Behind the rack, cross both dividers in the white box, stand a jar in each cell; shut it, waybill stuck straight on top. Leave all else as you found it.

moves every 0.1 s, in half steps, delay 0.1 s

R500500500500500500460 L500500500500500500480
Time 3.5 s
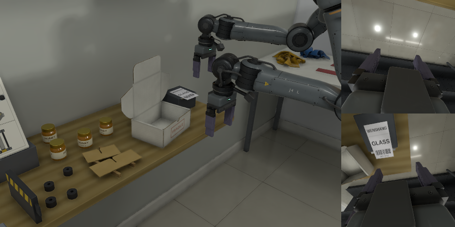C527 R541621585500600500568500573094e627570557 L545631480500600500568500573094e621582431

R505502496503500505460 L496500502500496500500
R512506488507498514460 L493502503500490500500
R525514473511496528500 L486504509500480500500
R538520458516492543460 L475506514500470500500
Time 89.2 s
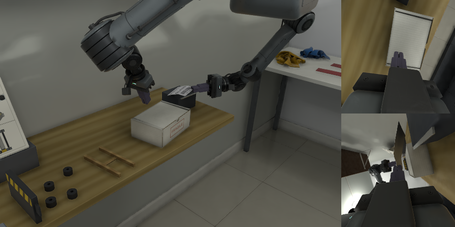C527 R527631564407505463507600495000e634558583 L482629526523591536584500446001e467549429

R445488402490488489500
R445500402490488489500
R447506406490490489500e460530486
R456506419491492491500
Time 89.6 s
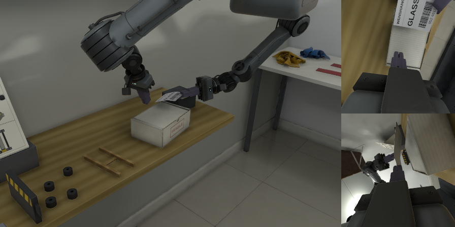C527 R515629542411509455516598489000e629561582 L482629526523591536584500446001e467549429

R464506437495492494500
R477506460497494495500
R487502477 L500500500
R495500489
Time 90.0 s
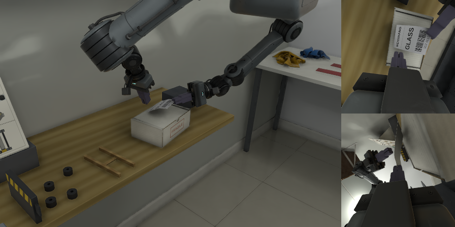C527 R508630530414512450521597486000e622566579 L482629526522591536584500446001e467549429

hold
R500500500
hold
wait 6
R504502505496496502500 L502502504
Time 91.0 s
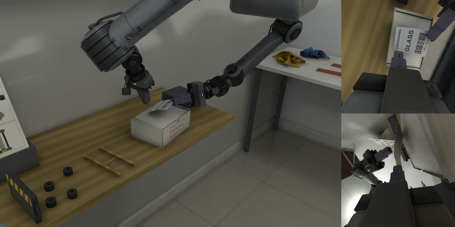C527 R507630529414512450521597486000e622567578 L482629526523591536584500446001e467549429

R507504510495494504500 L506504508
R508510512497494504500 L516510521
R509518509497496504500 L524518533500502500500
R507522506 L529522537
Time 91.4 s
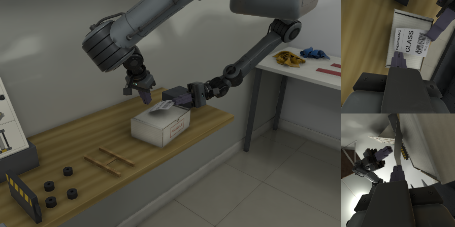C527 R508631530416509447520597485000e620566579 L484630529523591536584500447001e467550432

R503522501 L526524536
R499514498500498500500 L518528525
R498508501 L509532514
L503532505
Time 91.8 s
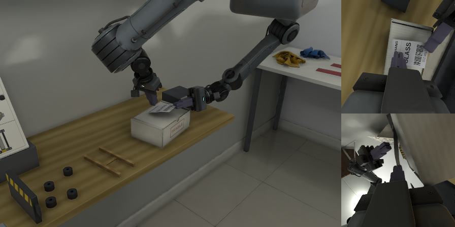C527 R509635531416507446519597484000e618568578 L489635536523591535584500446001e471553439

L501526502e503502507
L499520498
L497516499
L500512500
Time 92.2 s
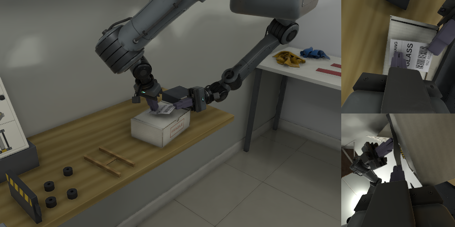C527 R509636531416507446519597484000e618568578 L489641537523591535584500446001e472554441

R502500499500500500514
L497504499
hold
hold
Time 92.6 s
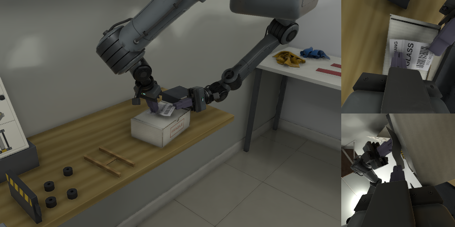C527 R509636531416508446519597484000e618568578 L490643537523591536584500446001e472555442

hold
hold
hold
hold
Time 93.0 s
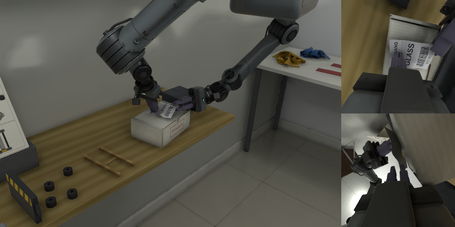C527 R509636531416508446519597484014e618568578 L490643537523591536584500446001e472555442

R506498499
R515498500
R530496499
R549492501
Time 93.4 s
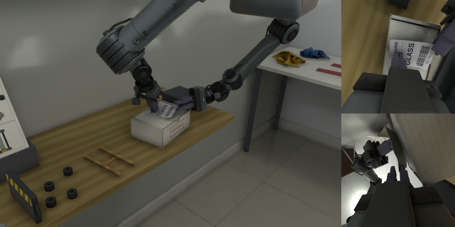C527 R510635531416507446519597484014e619568578 L490642537523590536584500446001e472555442

R563478517
R566462538 L500502500
R565450554e554442545 L504498498
R562446557498500501540e551434547 L508492494
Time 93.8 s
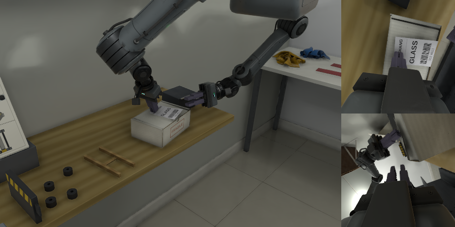C527 R522630535416508446519597484014e629561582 L489643537523591536584500446001e472555442

R551454547498500501540 L522490485
R534468530501500502540 L535494475
R516484515501500502540 L533506476
R505496506498500501540 L522512485
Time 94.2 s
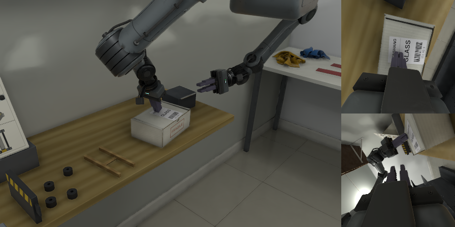C527 R534621546416508446519597485017e638549591 L494641534523591536584500446001e473556438

R499498503498500501540 L508510494
R498500501500500500540 L502508499
R500500500500500500540
R500502500
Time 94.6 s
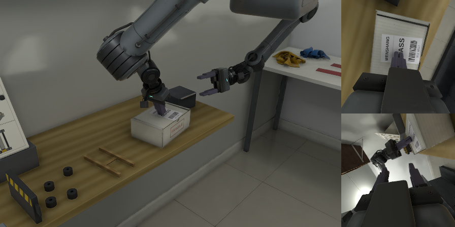C527 R534620546416507446519597484065e638548591 L497643532523591536584500446001e474557436

L502498499
R500500500 L507492497
L524490485
L537494476
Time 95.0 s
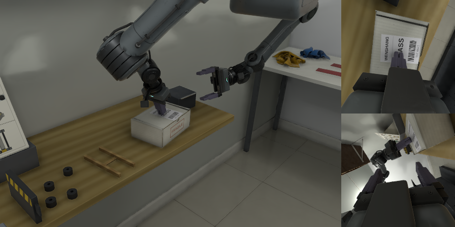C527 R534620546416507446519597484094e638548591 L498642531523591535584500446001e474557436

L536504477
L524510485
L512512492
L504510498
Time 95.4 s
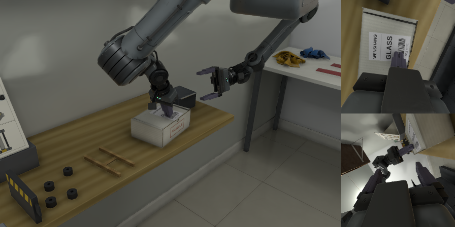C527 R534620546416507446519597484094e638548591 L505642527523591535584500446001e475558431

hold
L500506500
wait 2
L500496500
L499484498500500500540
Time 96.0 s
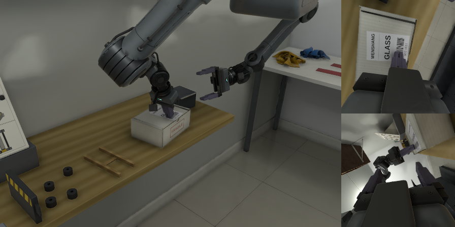C527 R534620546416507446519597484094e638548591 L505643527523591536584500446001e475558431

L498460490500500500540
L494442474500500500540
L490432454500500500540
L486430438500500500540e472460440
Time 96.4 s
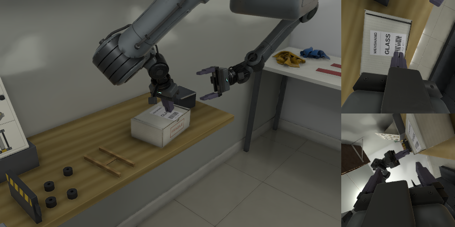C527 R534620547416507446519597484094e638548591 L504633522523591536584500446010e473556427

L488438437500500500540
L491450447499500498540
L495466465499502498540
L497482479500502500540
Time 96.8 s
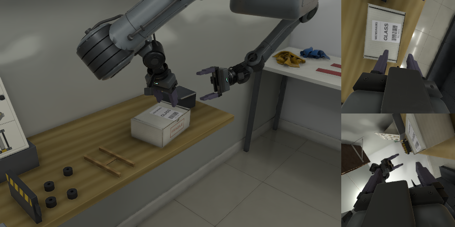C527 R534620546416507446519597484094e638548591 L502620510523591536584500446060e468548414

L500492491500500500527
hold
hold
hold
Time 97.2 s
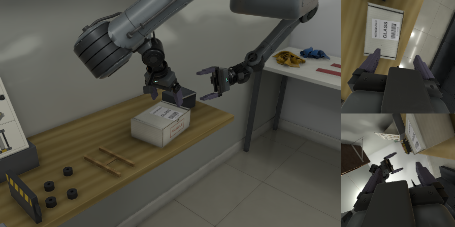C527 R534620546416507446519597484094e638548591 L502619508523591536584500446094e468546411

hold
hold
hold
hold
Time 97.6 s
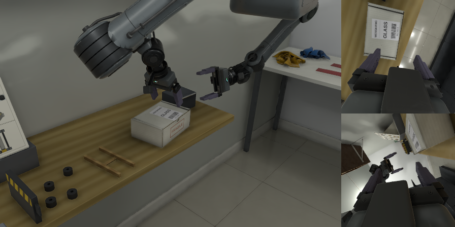C527 R534620546416507446519597484094e638548591 L502619508523591536584500446094e468546412

hold
hold
hold
hold
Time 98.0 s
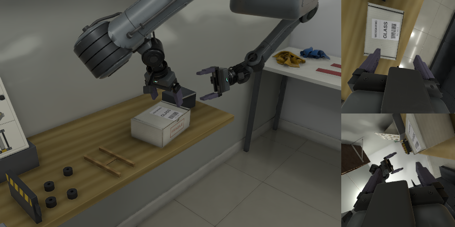C527 R534620546416507446519597484094e638548591 L502619508523591536584500446094e468546412

done
